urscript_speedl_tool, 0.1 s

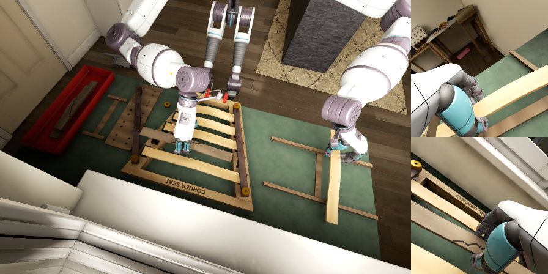R -51 703 359, -6 100 1, -28 -1 -96, 32, tips 21 32 153, 34 84 154, 9 85 154. L 544 714 317, 0 100 0, -95 0 30, 32, tips 21 -31 153, 34 -83 155, 9 -84 154. Base. Camera 789, 3 88 48, 100 -3 0

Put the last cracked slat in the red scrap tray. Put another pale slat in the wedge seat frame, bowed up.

speedl(in_tool([-0.027, 0.004, -0.077, 0.02, 0.04, -0.01]), a=5) # right
rq_move(218) # right
set_thumb([0.000, 0.000, 0.000]) # right
set_index([0.000, 0.000, 0.000]) # right
set_middle([0.000, 0.000, 0.000]) # right
speedl(in_tool([0.000, 0.000, 0.000, 0.00, 0.00, 0.00]), a=5) # left
rq_move(217) # left
set_thumb([0.000, 0.000, 0.000]) # left
set_index([0.000, 0.000, 0.000]) # left
set_middle([0.000, 0.000, 0.000]) # left
set_base([0.000, 0.000, 0.00])
